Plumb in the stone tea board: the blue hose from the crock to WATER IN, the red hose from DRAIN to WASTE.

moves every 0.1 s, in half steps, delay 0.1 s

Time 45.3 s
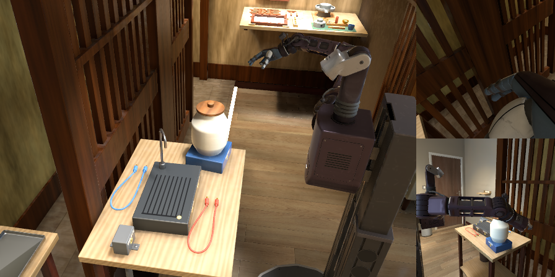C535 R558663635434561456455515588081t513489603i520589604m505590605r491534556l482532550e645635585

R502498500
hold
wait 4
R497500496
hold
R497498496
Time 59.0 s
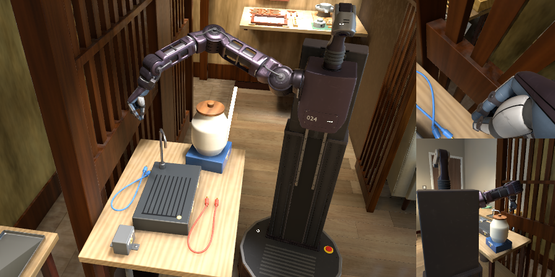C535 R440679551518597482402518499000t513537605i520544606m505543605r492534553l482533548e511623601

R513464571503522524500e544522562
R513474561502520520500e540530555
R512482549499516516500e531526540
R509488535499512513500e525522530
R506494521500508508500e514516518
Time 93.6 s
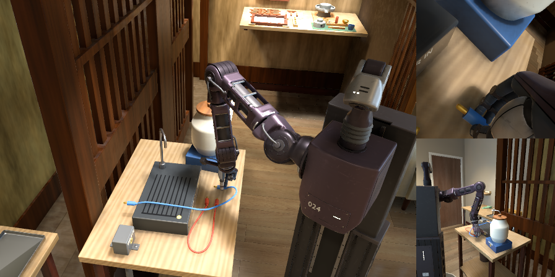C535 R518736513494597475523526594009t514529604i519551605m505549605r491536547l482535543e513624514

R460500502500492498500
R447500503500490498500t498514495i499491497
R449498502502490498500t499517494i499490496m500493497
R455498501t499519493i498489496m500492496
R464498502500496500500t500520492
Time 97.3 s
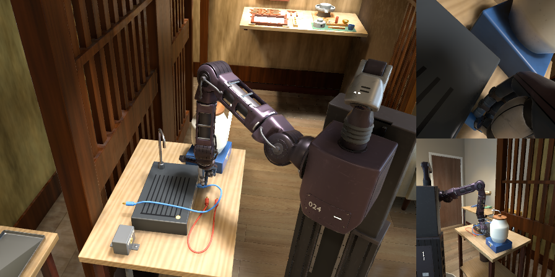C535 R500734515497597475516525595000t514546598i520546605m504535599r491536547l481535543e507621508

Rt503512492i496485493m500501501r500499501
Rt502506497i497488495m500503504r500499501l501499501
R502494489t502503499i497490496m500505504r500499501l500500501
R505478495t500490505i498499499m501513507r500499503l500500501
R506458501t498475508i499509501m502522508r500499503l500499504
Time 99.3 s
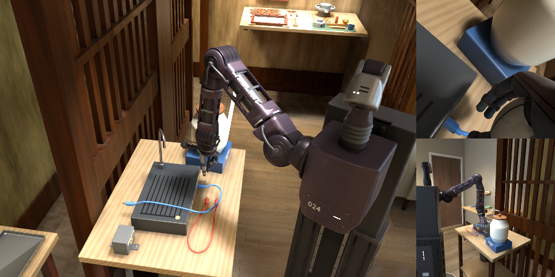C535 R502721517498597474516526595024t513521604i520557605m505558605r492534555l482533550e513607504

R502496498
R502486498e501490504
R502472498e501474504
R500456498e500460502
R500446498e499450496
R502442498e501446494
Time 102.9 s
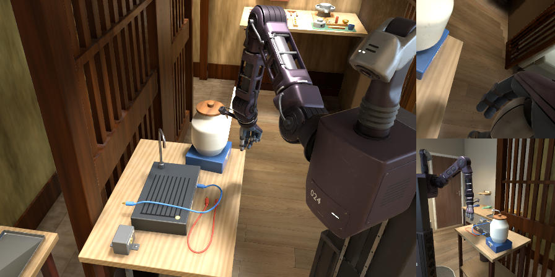C535 R536690514487597478554526580024t513521604i520557605m505558605r492534555l482533550e541577499

hold
hold
hold
hold
hold
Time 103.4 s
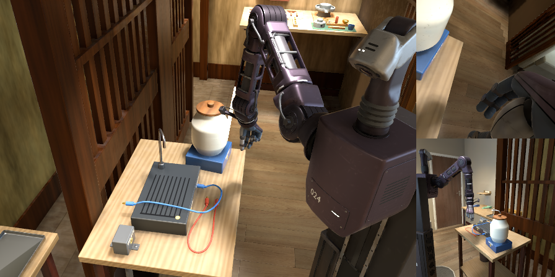C535 R536690514487597478554526580024t513521604i520557605m505558605r492534555l482533550e541576499

hold
R481502490507498505500
R457506482515498511500
R431512472522496516500
R413514467526494519500
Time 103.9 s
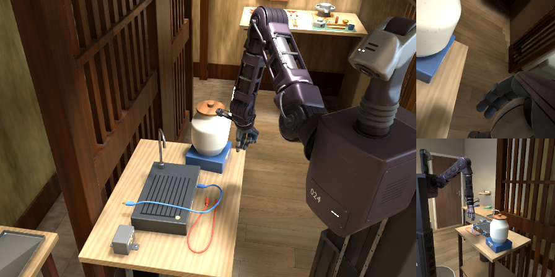C535 R529692512482597485551522583024t513521604i520557605m505558606r492534555l482533550e543580501

R400516464527492521500
R396518465525490521500
R396522465522490518500
R398522464520490516500
R400524464515488513500
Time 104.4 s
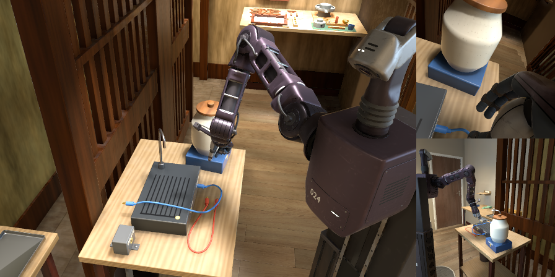C535 R503696505467594503541512590024t513521604i520557605m505558606r492534555l482533550e533597505

R400524464512488510500
R403524465509488506500
R403526467505486505500
R403526467502486502500
R406526469500484498500
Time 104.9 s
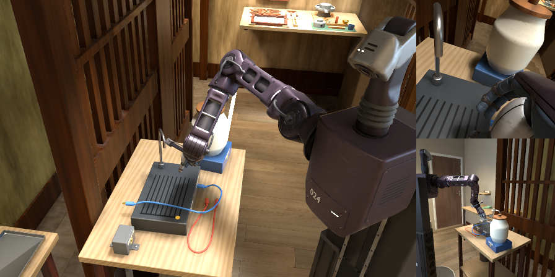C535 R478703497462592505531507595024t513521604i520557605m505558606r492534555l482533550e522615503

R406528469497484495500
R408528470492484493500
R410528470490484490500
R410528472487482488500
R415530473487482486500
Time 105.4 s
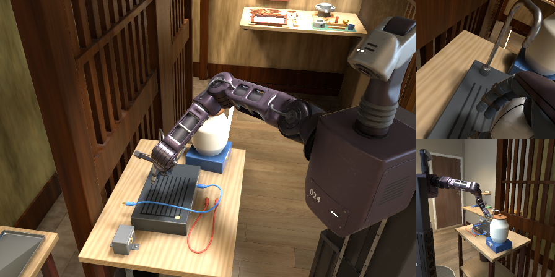C535 R454710489469595494518512598024t513521604i520557605m505558606r492534555l482533550e513630495

R419528474485482485500
R434524479487486484500
R454516485489490488500
R476508491493494495500
hold
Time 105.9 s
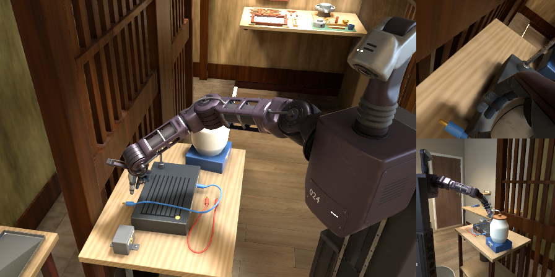C535 R440716484482596481510521597024t513521604i520557605m505558606r492534555l482533550e505639485

hold
hold
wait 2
R502498502
hold
hold
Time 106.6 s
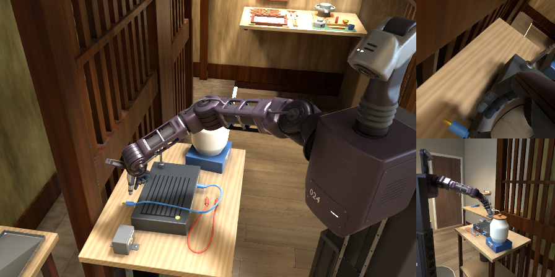C535 R440716485481596481509521597024t513521604i520557605m505558606r492534555l482533550e506639485

hold
R495524495500500492500
R491550494501500485500
R492562489501498485500
R496554489500498492500
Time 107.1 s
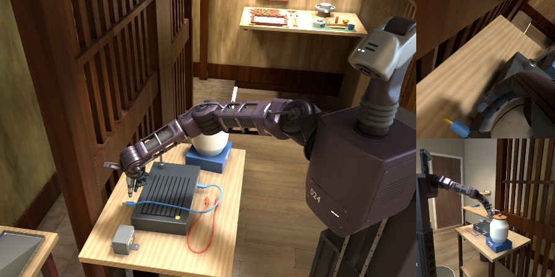C535 R439722484487597481511521597024t513521604i520557605m505558606r492534555l482533550e502645477

R498540490
R503526493
R503512495
hold
hold
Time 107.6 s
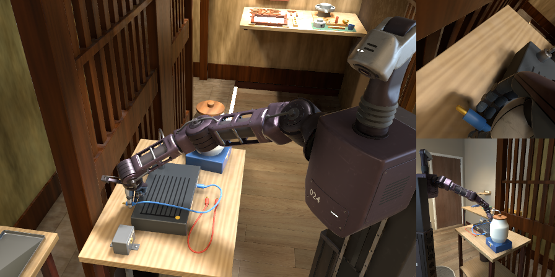C535 R438730483490598481510520597024t513521604i520557605m505558606r492534555l482533550e501650472

hold
R502498500
Rt500505500i500495500m500494500
hold
Ri500495500
Rt500504500i500495500m500494500
Rt500504500i500495500m500494500
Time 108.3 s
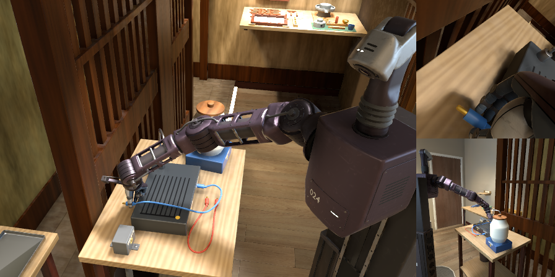C535 R438730483489598481510520597014t513526604i520553605m505552606r492534555l482533550e501650472

Rt500499500i500494500m500496500
Rt500504499i500498499m500497498
Rt501513496i499495498m500494497r500500499l501501498
Rt502523492i498493497m499491495r500500497
Rt503524490i498491496m499490494
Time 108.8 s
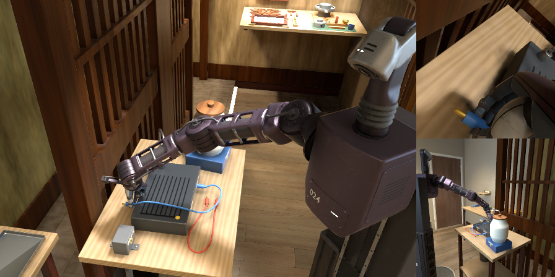C535 R438730483490598481510520597011t513526605i520549605m506549606r492534555l482533550e501650472

Rt503523491i498489496m499489494l500500498
Rm500489495r500500498l500500498
R502494500t502520492i498487495r500500498
R502476502r500500498l501500498
R508454507
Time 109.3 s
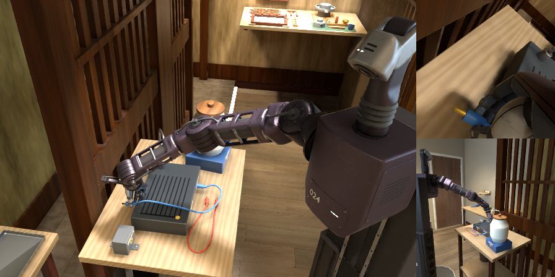C535 R438730483490598481510520597009t513528604i520550605m506549605r492534551l482533547e501649473

R518438506496502503500i498488495r500500498l500500498
R528436504495502505500
R533444499493502506500
R530454498493500504500t503521492i497489496r500501498l500501498
R520474496
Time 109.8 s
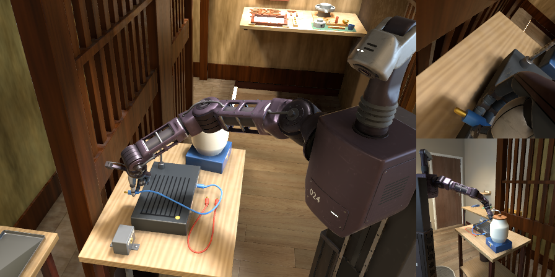C535 R443716484486596478511524597008t512528604i521549605m506549606r492534549l482533545e507638487

R507488496498500500500
hold
hold
Rr500501499l500501500
R510488498498500502500
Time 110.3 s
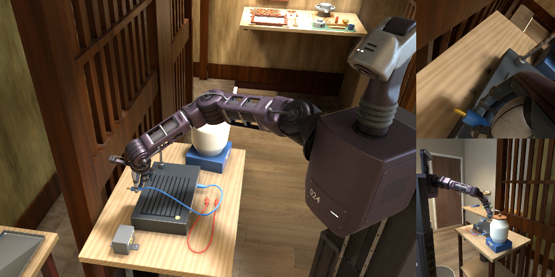C535 R444714483485596476510525596009t512528604i520549605m506549606r492535548l482534543e508637488

R526466497499502506500
R547442500501504512500
R564426503503506514500
R580422510505508513500
R590424520511508512500
